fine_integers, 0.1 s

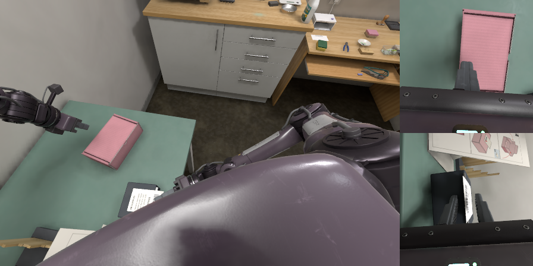R 244 65 897, 1 100 -9, 5 9 99, 30. L 601 226 991, 23 -25 -94, -74 -67 0, 0. Base. Head -26 60. Camera 115 -28 1515, 44 -22 -87, -43 -90 0
24368,6494,89662,-775,-22974,-21020,2967,60069,22589,99145,27090,-11969,4805,0,0,0,0,-4496,10502

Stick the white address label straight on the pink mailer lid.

24358,6490,89672,-762,-22983,-21034,0,60084,22611,99132,27090,-11969,4798,0,6,-4,-1,-4491,10497
